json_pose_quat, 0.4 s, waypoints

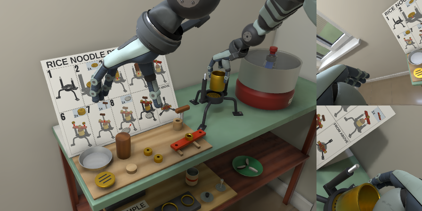R 445 -612 158, 0 1 -100, 86 -52 0, 48, tips 13 8 105, 20 69 106, 6 69 105, -8 36 47. L 538 -47 354, 0 0 -100, -100 0 0, 81, tips 13 10 103, 18 -89 104, 3 -89 105, -11 -90 102. Base. Camera 368 321 582, 26 -81 -52, -95 -32 2
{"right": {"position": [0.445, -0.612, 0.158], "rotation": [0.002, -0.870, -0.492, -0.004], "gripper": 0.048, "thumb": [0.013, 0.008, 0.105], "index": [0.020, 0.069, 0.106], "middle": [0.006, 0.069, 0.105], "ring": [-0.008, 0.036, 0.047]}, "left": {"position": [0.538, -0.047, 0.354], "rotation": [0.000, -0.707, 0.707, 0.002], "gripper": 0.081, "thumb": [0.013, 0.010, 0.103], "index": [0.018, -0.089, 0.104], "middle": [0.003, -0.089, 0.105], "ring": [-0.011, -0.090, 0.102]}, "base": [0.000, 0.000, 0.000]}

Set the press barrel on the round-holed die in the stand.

{"right": {"position": [0.453, -0.618, 0.152], "rotation": [-0.001, -0.873, -0.488, -0.004], "gripper": 0.034, "thumb": [0.014, 0.029, 0.102], "index": [0.019, 0.058, 0.105], "middle": [0.005, 0.056, 0.103]}, "left": {"position": [0.538, -0.046, 0.355], "rotation": [0.000, -0.707, 0.707, 0.001]}}
